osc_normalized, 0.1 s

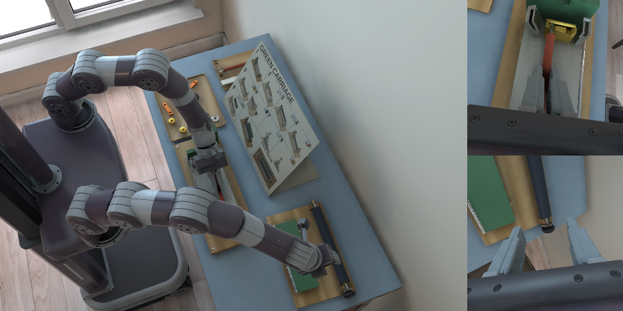R 598 -480 170, 47 -3 -88, 88 -7 47, 56. L 407 -119 68, -1 -67 -74, -100 0 1, 11. Base. Camera 266 -747 1474, 14 45 -88, 94 -34 -2

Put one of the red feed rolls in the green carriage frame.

[0.000, 0.000, 0.000, 0.000, 0.000, 0.000, -0.19, 0.000, 0.001, -0.010, -0.024, -0.001, 0.000, 1.00, 0.000, 0.000, 0.000]
